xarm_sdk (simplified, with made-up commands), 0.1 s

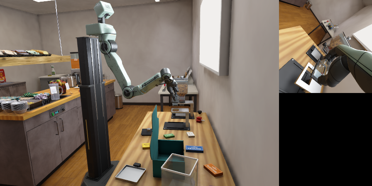R 591 149 251, 30 16 -94, -19 98 10, 57, tips 20 16 149, 30 92 150, 8 92 150, -14 51 68. Base. Camera 991 -1393 607, -41 89 -19, 91 41 -4
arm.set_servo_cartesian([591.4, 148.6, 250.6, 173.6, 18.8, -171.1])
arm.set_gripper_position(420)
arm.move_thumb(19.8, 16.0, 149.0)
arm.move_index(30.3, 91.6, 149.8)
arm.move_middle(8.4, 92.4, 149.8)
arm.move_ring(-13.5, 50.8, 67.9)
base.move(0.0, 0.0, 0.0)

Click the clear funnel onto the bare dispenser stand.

arm.set_servo_cartesian([595.7, 143.6, 235.4, 174.4, 18.7, -170.0])
arm.set_gripper_position(313)
arm.move_thumb(25.7, 73.4, 128.7)
arm.move_index(27.6, 60.7, 141.7)
arm.move_middle(7.2, 62.7, 139.7)
arm.move_ring(-13.5, 50.8, 67.8)
